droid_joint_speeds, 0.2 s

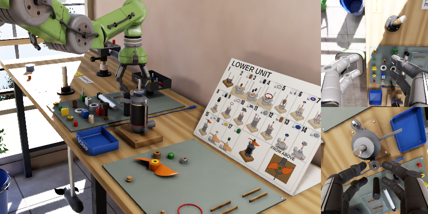R joints -30 44 3 53 137 124 9, 576 90 154, 0 0 -100, -93 37 0, 31, tips 18 -23 147, 18 23 146, -18 23 146, -18 -23 146. L joints 40 -16 84 45 119 149 -101, 405 468 245, 0 0 -100, 100 0 0, 63, tips 18 40 147, 18 -39 147, -18 -39 147, -18 39 147. Torso joints 820. Base. Camera 20 -906 555, 52 77 -38, 84 -55 4

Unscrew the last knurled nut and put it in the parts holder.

[0.00, -0.03, 0.01, 0.03, -0.01, 0.01, 0.00, 0.76, 0.000, 0.000, 0.000, 0.000, 0.000, 0.000, 0.000, 0.000, 0.000, 0.000, 0.000, 0.000, 0.01, -0.01, 0.01, 0.01, 0.00, 0.00, -0.01, 0.49, 0.000, 0.000, 0.000, 0.000, 0.000, 0.000, 0.000, 0.000, 0.000, 0.000, 0.000, 0.000, 0.000, 0.000, 0.000, 0.00]
